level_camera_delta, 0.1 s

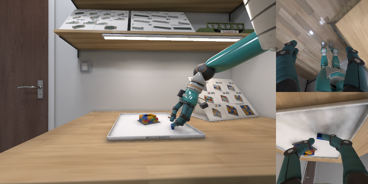R 160 126 399, -46 88 10, -3 10 -99, 30, tips 0 -29 146, 12 8 144, -12 29 147. L -377 -57 59, 0 100 0, 70 0 72, 126, tips 0 75 145, 12 -74 147, -12 -74 147. Base. Head -46 0. Camera 162, 0 0 100, 100 0 0

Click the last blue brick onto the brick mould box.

R500498500496499484493t500508500i500510503m500494500 B500500500 E501500
